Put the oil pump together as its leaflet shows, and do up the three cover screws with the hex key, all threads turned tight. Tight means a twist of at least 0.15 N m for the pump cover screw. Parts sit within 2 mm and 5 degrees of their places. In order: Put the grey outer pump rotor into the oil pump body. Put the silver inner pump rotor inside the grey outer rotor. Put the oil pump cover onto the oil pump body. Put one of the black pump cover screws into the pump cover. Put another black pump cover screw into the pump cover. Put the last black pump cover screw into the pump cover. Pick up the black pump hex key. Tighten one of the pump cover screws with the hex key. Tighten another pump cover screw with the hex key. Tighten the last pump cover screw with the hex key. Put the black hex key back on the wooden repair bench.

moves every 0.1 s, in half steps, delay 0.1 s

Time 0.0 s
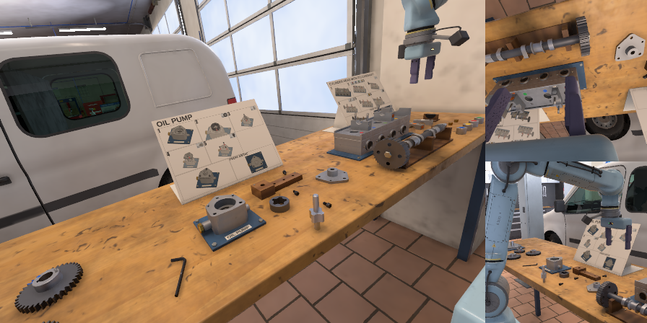C520 R620522414500600501414501450072e629455334

hold
B500504500
B500516500
B500531500
B500544500
B500551500
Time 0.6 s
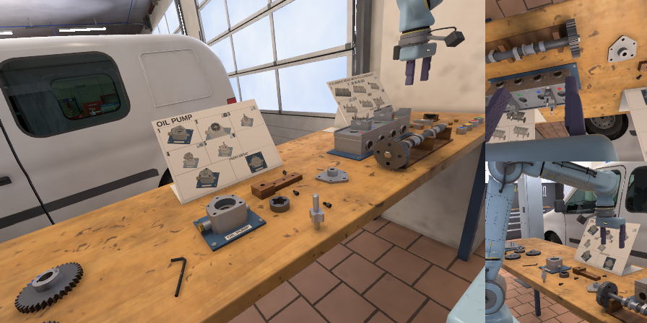C520 R610522408500600501414500450072e619455328

B500554500
B500552500
B500544500
B500532500
B500516500
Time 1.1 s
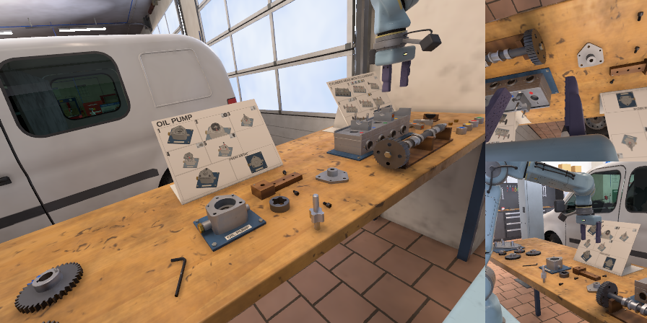C520 R588522395500600501414501450072e597455316

hold
hold
hold
hold
hold
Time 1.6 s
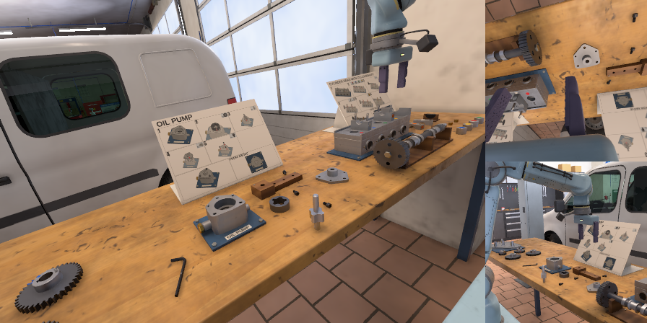C520 R588522395500600501414501450072e596455315

R494500499
R463506492
R428514484
R408530480
R404544479500502500495
R402554479
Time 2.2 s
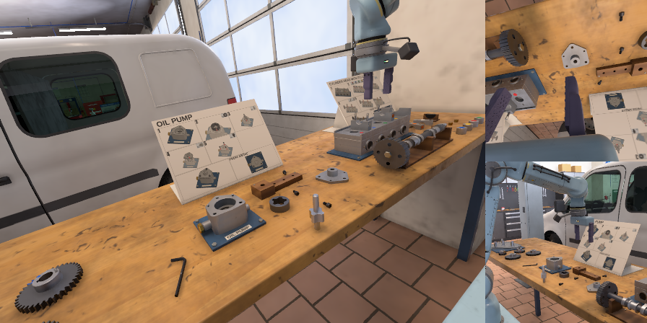C520 R572527392500600501414501450072e593456316

R404558479
R408558480
R408560480
R410562480500502500500
R408564480
